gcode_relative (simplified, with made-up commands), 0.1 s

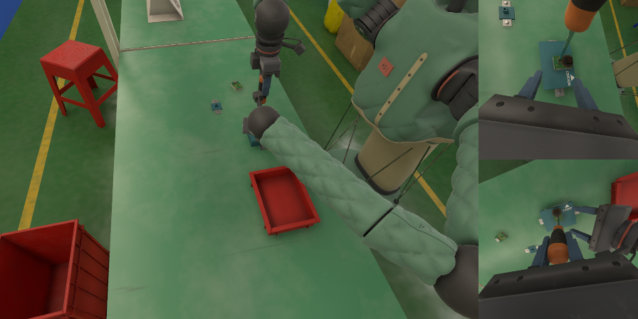R 611 -50 201, -1 0 -100, 16 99 -1, 29. L 631 -1 75, -26 -59 -77, -92 40 0, 62. Camera 918 559 718, -22 -57 -79, -94 33 2

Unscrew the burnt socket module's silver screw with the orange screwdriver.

T1 G91 G1 X-0.5 Y0.1 Z0.2 A0.0 B0.1 C11.2 S0.0
